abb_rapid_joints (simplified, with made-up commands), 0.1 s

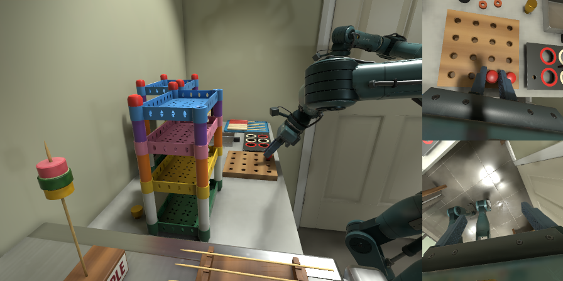R joints 111 72 -96 126 -76 98 -126, 347 -288 233, 0 0 -100, 0 -100 0, 110. L joints 85 14 -109 97 -133 77 105, 517 24 52, 57 10 -82, 17 -98 1, 24. Torso joints 341. Base. Camera 348 751 379, 45 -82 -36, -88 -48 -2
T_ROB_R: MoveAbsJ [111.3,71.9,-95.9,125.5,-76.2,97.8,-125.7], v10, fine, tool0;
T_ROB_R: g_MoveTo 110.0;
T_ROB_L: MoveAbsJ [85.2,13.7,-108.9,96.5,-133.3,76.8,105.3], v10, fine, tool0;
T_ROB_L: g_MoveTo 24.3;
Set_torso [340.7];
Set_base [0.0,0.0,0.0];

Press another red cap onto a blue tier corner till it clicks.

T_ROB_L: MoveAbsJ [88.6,17.4,-106.7,100.9,-130.4,78.8,103.3], v200, fine, tool0;
T_ROB_L: g_MoveTo 0.3;
Set_base [-0.1,0.1,0.0];
